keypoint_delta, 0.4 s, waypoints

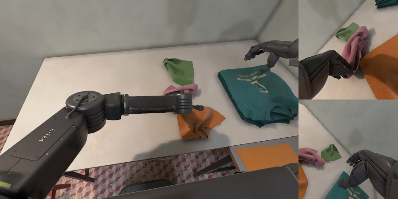R 367 320 379, -6 98 16, -31 -17 93, 53, tips 13 6 105, 18 72 106, 3 72 105, -11 72 102, -23 74 92. L 118 558 354, 0 100 0, 5 0 -100, 0, tips 12 -36 106, 19 -43 106, 2 -41 105, -10 -38 102, -23 -40 92. Base. Head -9 54. Camera 1403, 0 81 58, 100 0 0

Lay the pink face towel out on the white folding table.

R500500500499499504502501496t500501500i500500499m500500501r500500500l500500499 L435349490500500516500497516t505464481i496521490m503509495r500500500l500499500 B500500500
